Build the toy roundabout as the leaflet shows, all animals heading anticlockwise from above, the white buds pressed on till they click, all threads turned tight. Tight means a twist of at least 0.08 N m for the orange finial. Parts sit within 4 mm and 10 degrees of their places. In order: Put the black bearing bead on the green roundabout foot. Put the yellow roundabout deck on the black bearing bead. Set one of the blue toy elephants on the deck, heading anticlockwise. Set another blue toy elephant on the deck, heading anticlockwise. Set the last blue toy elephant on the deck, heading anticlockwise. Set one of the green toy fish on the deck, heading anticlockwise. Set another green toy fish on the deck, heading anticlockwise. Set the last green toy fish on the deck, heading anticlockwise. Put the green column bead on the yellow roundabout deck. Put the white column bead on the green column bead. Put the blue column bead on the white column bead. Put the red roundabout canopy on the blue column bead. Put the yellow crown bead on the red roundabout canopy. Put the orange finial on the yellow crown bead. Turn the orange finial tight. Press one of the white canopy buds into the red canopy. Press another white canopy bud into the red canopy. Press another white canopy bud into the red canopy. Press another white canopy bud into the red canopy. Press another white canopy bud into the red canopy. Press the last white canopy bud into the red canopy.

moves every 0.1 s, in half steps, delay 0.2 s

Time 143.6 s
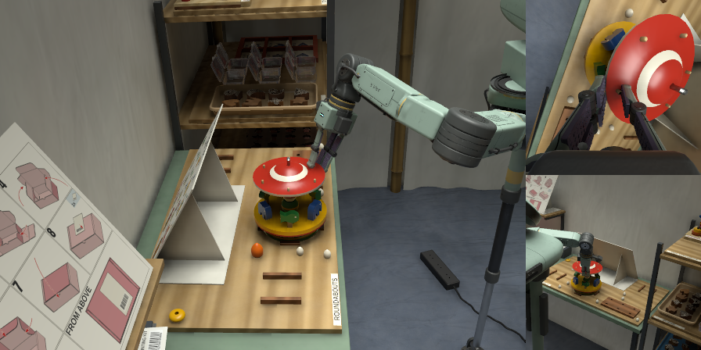C532 R526683561462591482417458464021e591632491

hold
hold
R504490500
R513472502
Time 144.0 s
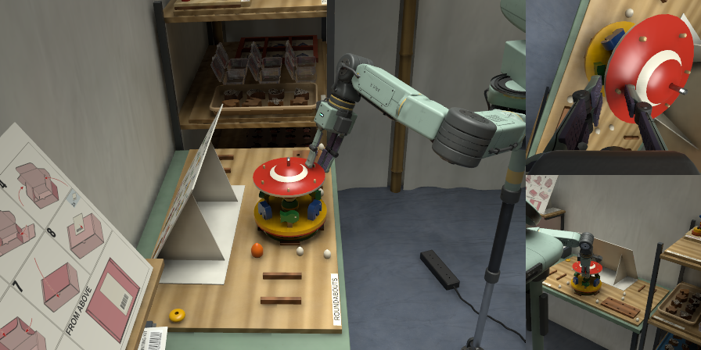C532 R526683561462591482417458464031e590632491

R513458491496512494500
R510454471490536484500e520502483
R505454453488556476500
R505456442487564473500
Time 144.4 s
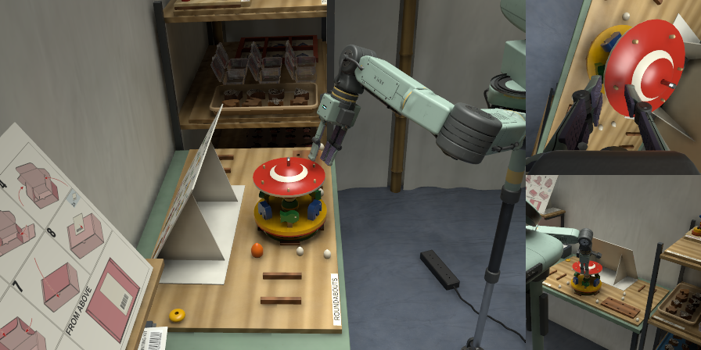C532 R528676560463592483413460471031e592630491

R504454439488568471500
R502454438489572472500
R502456438490572475500e525486490
R503456437494574477500e523480494
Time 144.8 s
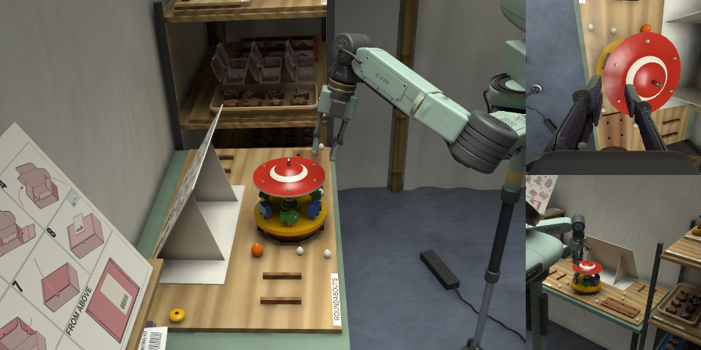C532 R530666547476597490404479520031e598632486

R505454437496574476500e519478498
R504456439500572478500e513480502
R502462447500562482500e511478505
R500470460502550487500e510474507
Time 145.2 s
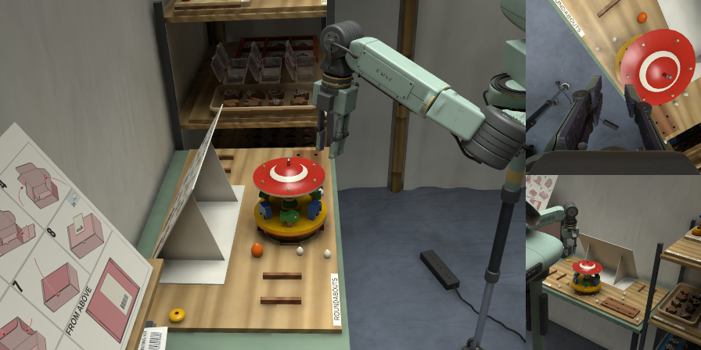C532 R530656533491599496427496568031e603629484

R500480473502534492500e506482505
R502488483500520496500
R502494492499510497500
hold
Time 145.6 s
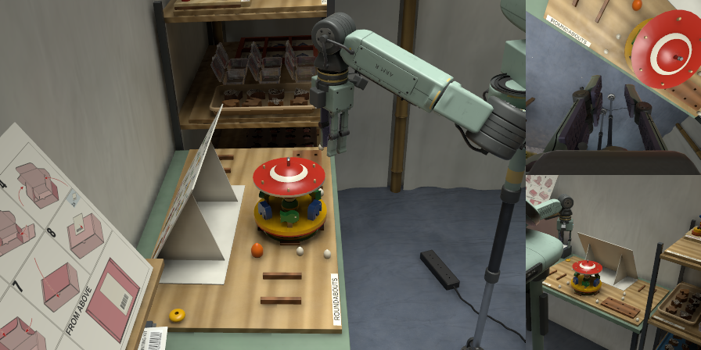C532 R531650525499600500453499588031e605625485

hold
hold
B501502501
B505506503
B510513505
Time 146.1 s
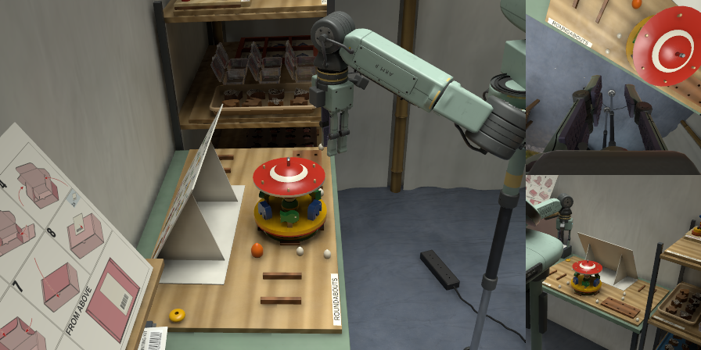C532 R531649525499600500455500590031e604625485

B515520508
B519526511
B523531514
B526535515
